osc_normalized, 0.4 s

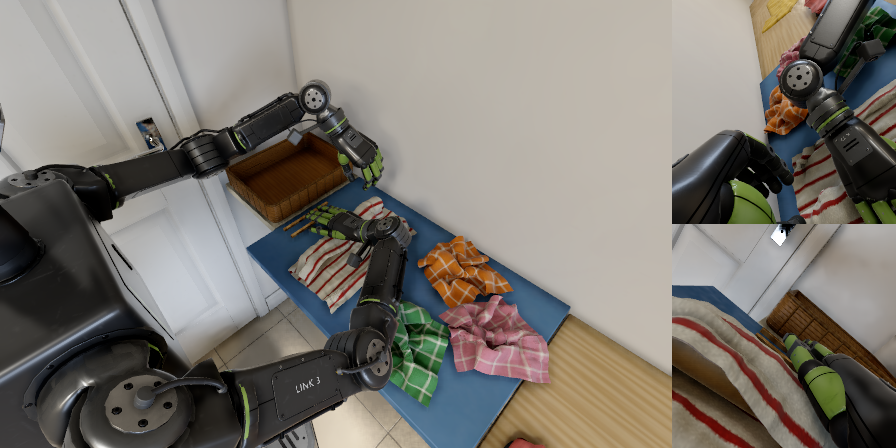R 517 62 -17, -4 38 -92, -10 92 38, 27, tips 55 104 74, 27 143 97, 5 150 106, -18 145 98, -40 121 88. L 603 53 153, 17 4 -98, -17 98 1, 30, tips 15 -25 124, 21 -69 125, 4 -70 125, -12 -70 122, -28 -71 109. Base. Camera 150 -405 669, 44 54 -72, 75 -66 -4

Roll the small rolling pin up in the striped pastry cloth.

[0.006, -0.059, 0.007, 0.000, 0.000, 0.000, 0.42, 0.000, 0.000, 0.000, 0.000, 0.000, 0.000, 0.000, 0.000, 0.000, 0.000, 0.000, 0.000, 0.000, 0.000, 0.000, 0.000, 0.000, 0.000, 0.000, 0.000, 0.000, 0.38, 0.000, 0.000, 0.000, 0.000, 0.000, 0.000, 0.000, 0.000, 0.000, 0.000, 0.000, 0.000, 0.000, 0.000, 0.000, 0.000, 0.000, 0.000]
